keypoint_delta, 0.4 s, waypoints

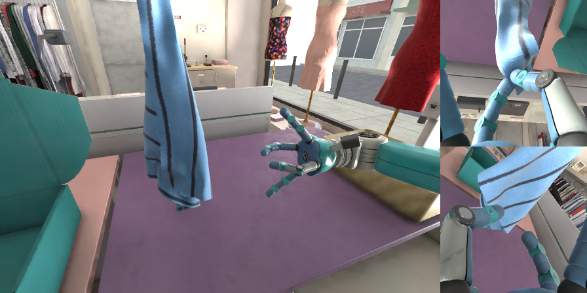R 102 201 327, -99 -1 -15, -15 -1 99, 32, tips 0 -23 123, 96 0 109, 0 22 123, -94 0 110. L -91 -111 309, -8 98 20, -32 16 -93, 0, tips 0 5 121, 92 0 112, 0 -7 122, -92 0 112. Base. Head -12 28. Camera 1204, 0 47 88, 100 0 0

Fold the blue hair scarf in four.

R490503472493499505501499539t500491500i501500500m500509500r497500498 L500500500t500493495i500500500m500510494r501500500 E501500
